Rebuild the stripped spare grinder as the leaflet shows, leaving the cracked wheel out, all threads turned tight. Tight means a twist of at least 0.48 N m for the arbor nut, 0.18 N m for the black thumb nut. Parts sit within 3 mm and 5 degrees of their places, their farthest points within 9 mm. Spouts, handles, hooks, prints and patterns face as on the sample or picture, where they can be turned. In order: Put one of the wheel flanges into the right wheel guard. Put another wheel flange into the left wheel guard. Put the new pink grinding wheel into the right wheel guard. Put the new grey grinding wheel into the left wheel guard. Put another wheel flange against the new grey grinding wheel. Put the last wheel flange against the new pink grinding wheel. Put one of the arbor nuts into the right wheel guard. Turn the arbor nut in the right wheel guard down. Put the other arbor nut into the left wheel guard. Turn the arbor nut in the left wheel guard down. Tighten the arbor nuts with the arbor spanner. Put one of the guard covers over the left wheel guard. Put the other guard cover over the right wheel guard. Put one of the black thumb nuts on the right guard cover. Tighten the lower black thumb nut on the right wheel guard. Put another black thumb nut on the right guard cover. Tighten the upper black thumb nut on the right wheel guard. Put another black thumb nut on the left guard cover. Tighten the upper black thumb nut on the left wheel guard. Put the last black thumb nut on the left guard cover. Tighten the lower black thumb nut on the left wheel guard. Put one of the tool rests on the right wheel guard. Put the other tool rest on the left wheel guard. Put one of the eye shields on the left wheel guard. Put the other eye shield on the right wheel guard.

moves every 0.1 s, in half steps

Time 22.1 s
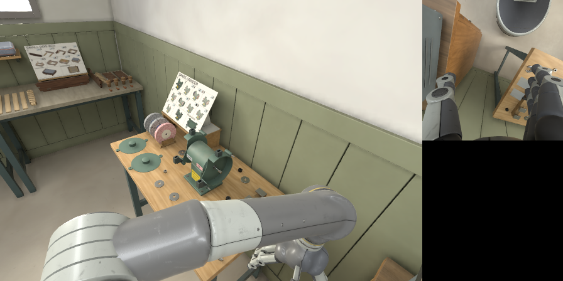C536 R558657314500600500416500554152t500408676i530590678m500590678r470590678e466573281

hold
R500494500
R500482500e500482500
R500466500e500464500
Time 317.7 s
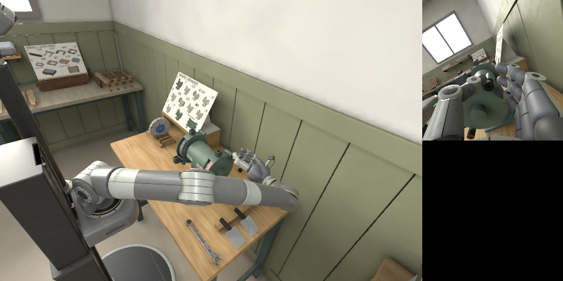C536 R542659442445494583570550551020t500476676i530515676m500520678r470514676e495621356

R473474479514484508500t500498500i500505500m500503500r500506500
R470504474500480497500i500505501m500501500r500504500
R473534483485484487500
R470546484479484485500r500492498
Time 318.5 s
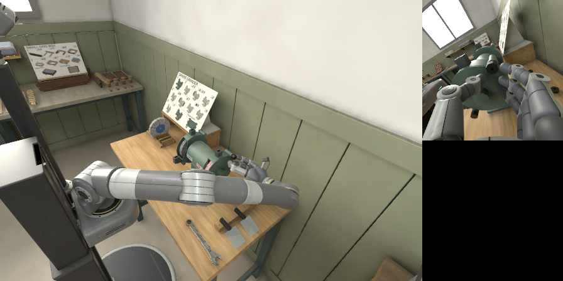C536 R536669438436510576570549552024t500475676i530522678m500522678r470521677e496621357

R526462518514518512500i500499500m500501500r500501501
R527450517520518517500i500501500r500502501
R525444520520516517500i500502501
R500458503518498513500t500508498
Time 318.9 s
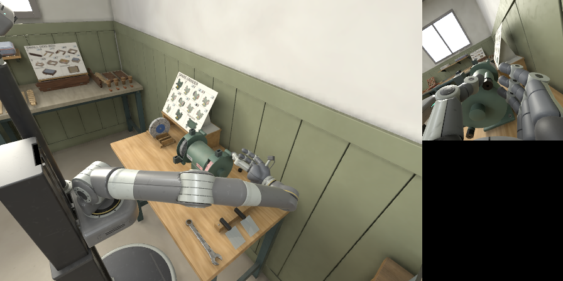C536 R542659442445495583571550550028t500471677i530522677m500523678r470522678e495621355

R473470479516482509500t500504499
R470504474500480500500t500501499i500501500
R475538483484484488500t500499500
R473548483480484483500t500499500r500492498
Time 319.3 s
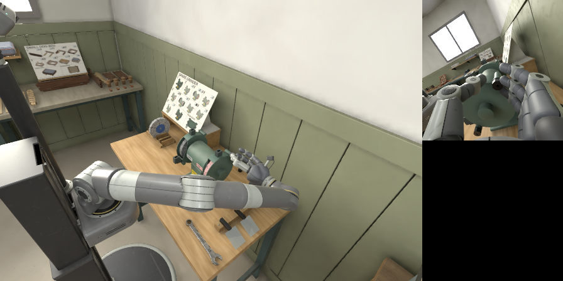C536 R537659438436494576565549558031t500475675i530523678m500529679r470526678e496624355

R471552482479484485500
R496542499483500486500m500491498r500499500
R522534521486516488500m500495499
R529496525500520500500m500499500
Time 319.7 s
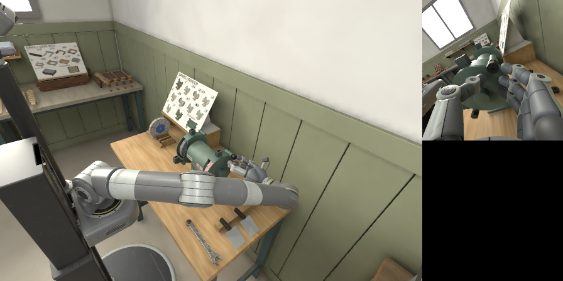C536 R536669438436510576570549552025t500474675i530524678m500523677r470523678e496622356

R527462521515518510500i500499500r500501500
R525450517521518515500
R525444520520516517500t500506499
R500458503517498514500t500508498
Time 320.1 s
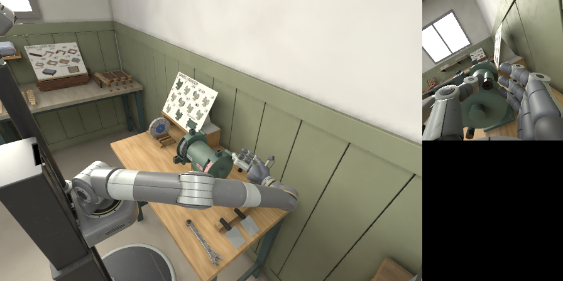C536 R542659442445494584571550550028t500471676i530524678m500523678r470524678e495622354

R473470479514482508500t500504499
R470504474500480497500
R475538483485484490500r500495499
R473550483479484485500t500500501r500491498
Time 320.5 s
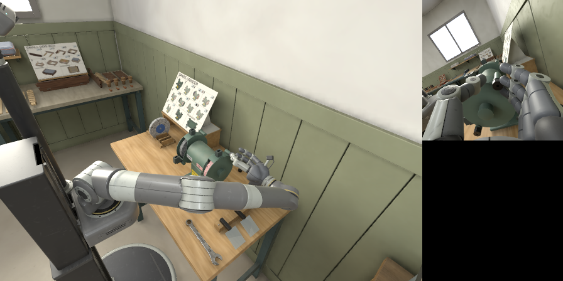C536 R537659438436494576565549558031t500475675i530523678m500529679r470526678e496624354

R471552482479482485500r500496499
R496540499483498486500m500491498r500499500
R522534521486516488500m500495499
R529496525501520498500i500495500m500499500
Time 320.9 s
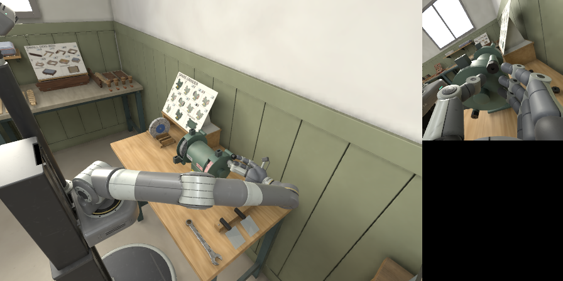C536 R536669438436510576569550552025t500474676i530525678m500523678r470523678e496622355

R525464520515518510500i500499500
R526450518520518517500
R527444521520516517500t500505498
R500458503517500514500t500507497
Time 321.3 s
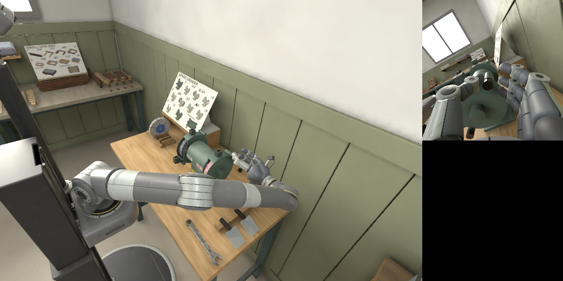C536 R542659442445495583571550550028t500472677i530523678m500523678r470523678e495622354

R472472478516482509500t500503499
R470504474501480498500
R475538483484484488500
R473548483480484483500r500492498
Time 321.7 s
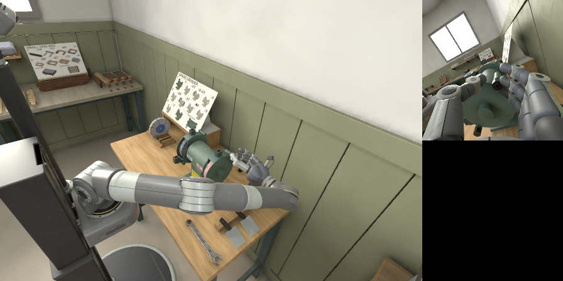C536 R537659438436495576565549558031t500475676i530524678m500529679r470526678e496625353

R471552482479482485500r500497499
R497540500482498487500m500490498r500499500
R521534522486516488500i500494499m500495499
R529496525501522498500m500499500
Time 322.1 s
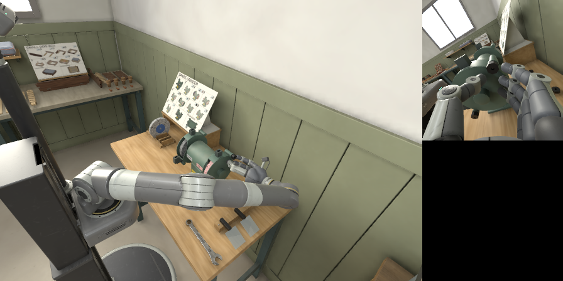C536 R536669438435510576569550552025t500475676i530525678m500523678r470523678e496623355

R526464518515518510500
R526450518520518517500
R527444521520516517500m500501500
R500458503518498513500t500507498
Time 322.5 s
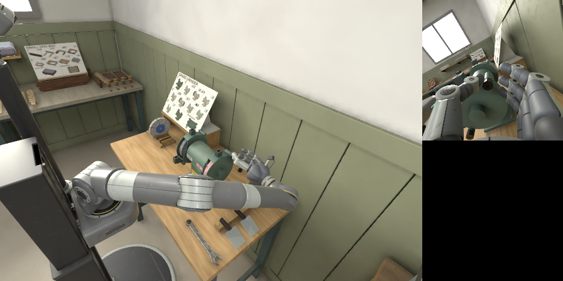C536 R542659442445495583571550550028t500472677i530523678m500523678r470523678e495623353

R472472478516482509500
R470504474500480497500t500501500
R475536483484484488500
R473548483479484485500r500492498
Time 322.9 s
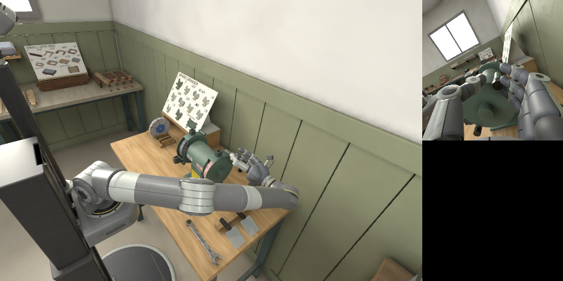C536 R537659438436495576565549558032t500475676i530523678m500530679r470526679e496625353

R471552479479482485500m500493499r500497499
R490534493485494490500m500490498
R508526510491506491500r500501500
R508512510496508495500i500493499m500499500
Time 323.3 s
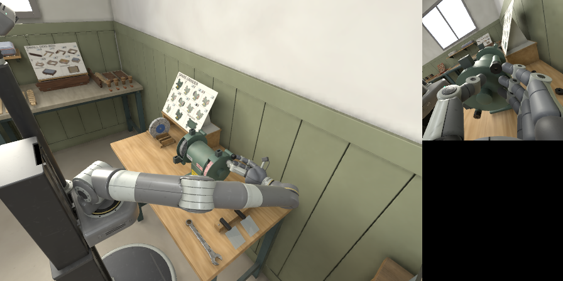C536 R535668436433508574567550555025t500474676i530526679m500523678r470523678e496624354

Ri500496499
R502500501498500499500i500499500
Rm500501500
Ri500501500
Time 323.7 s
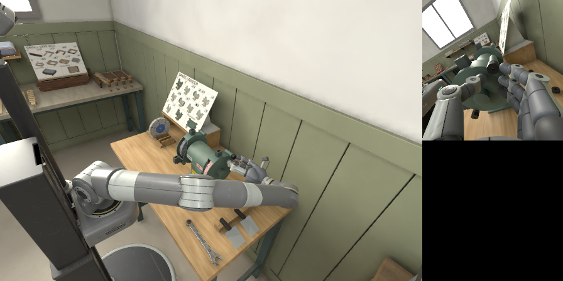C536 R535668437434510574568550554025t500474676i530523678m500523678r470524678e495623354

hold
R508506506498506496500
R516510511498512496500
R518486515507514505500
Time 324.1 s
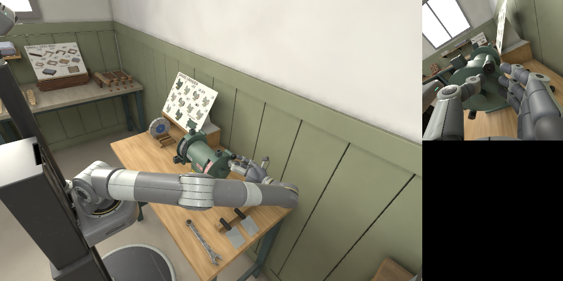C536 R537669438437512577571549551026t500474676i530523678m500523678r470524678e495622354

R518460515517514514500
R522448518520516517500
R526444523521514515500t500506498
R500458503518498513500t500508498
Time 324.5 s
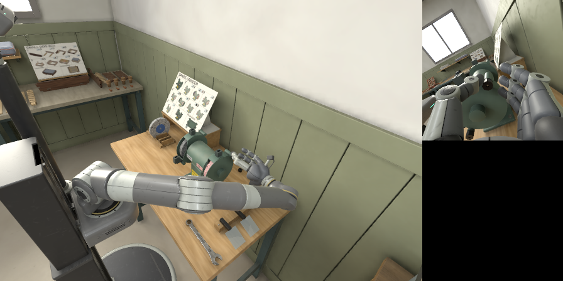C536 R542659442445495583571550550028t500472677i530523678m500523678r470524678e495624352

R472470478515482510500t500504499
R468504473500480500500t500501500
R475538483484484488500r500495499
R474548482480484483500t500499500r500491498
